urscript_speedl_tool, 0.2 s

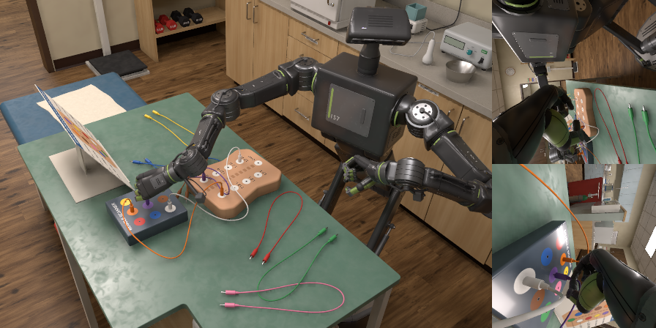R -304 1001 1105, -48 69 54, -75 0 -67, 0, tips 19 37 106, 20 48 107, 7 44 66, -10 42 58, -22 41 53. L 290 901 1035, -74 68 4, -5 1 -100, 12, tips 18 -28 106, 18 -66 107, 7 -44 74, -10 -41 66, -21 -39 60. Base. Camera 1989, 1 62 78, 100 -1 0

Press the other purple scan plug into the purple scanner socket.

speedl(in_tool([0.012, 0.001, 0.012, 0.00, 0.00, 0.00]), a=5) # right
rq_move(254) # right
set_thumb([0.005, 0.010, -0.005]) # right
set_index([0.003, -0.005, -0.005]) # right
set_middle([0.000, 0.000, 0.000]) # right
set_ring([0.000, 0.000, 0.000]) # right
set_little([0.000, 0.000, 0.000]) # right
speedl(in_tool([0.001, 0.000, -0.001, 0.00, 0.00, 0.00]), a=5) # left
rq_move(223) # left
set_thumb([0.000, 0.000, 0.000]) # left
set_index([0.000, 0.000, 0.000]) # left
set_middle([0.000, 0.000, 0.000]) # left
set_ring([0.000, 0.000, 0.000]) # left
set_little([0.000, 0.000, 0.000]) # left
set_base([0.000, 0.000, 0.00])
